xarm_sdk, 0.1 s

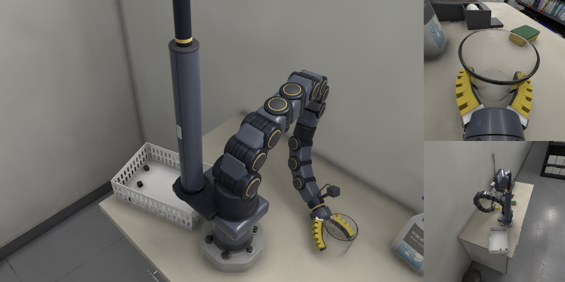R 187 -193 30, -37 -88 -30, -92 39 0, 67. Camera -391 -325 843, 51 53 -68, 71 -70 0
arm.set_servo_cartesian([187.1, -193.2, 30.2, -179.1, -72.5, -113.8])
arm.set_gripper_position(647)

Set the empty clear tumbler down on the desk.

arm.set_gripper_position(791)
